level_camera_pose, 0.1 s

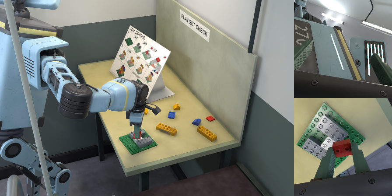R -38 908 1139, 0 100 -1, -12 -1 -99, 30. L -525 747 1593, 58 -57 -59, 12 -65 75, 110. Base. Camera 987, 0 54 84, 100 0 0
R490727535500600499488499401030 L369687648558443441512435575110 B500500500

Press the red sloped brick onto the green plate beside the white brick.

R488728537499600499516499401000
